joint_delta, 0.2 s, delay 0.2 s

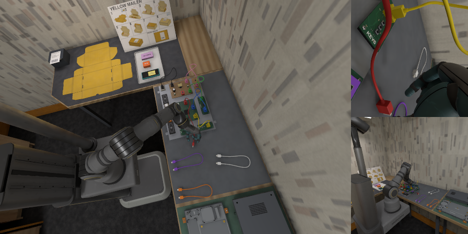R joints 3 47 36 99 95 -73 -92, 504 53 46, -21 -51 -83, 92 -39 1, 22, tips 13 15 104, 13 63 105, 5 36 62. Torso joints 531. Base. Camera 461 -168 903, -2 41 -91, 97 -22 -12

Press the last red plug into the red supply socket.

R488538481490482504524492t500505500i500496500m500500500 B500500500
